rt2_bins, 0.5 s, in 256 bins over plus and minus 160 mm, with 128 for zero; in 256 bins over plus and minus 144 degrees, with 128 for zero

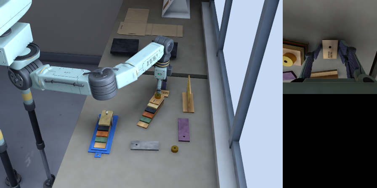R 751 234 21, 0 0 -100, 5 100 0, 58. Base. Camera 885 -1007 971, -14 77 -62, 98 19 2

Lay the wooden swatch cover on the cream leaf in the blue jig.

0 128 128 127 128 128 128 217 128 128 128
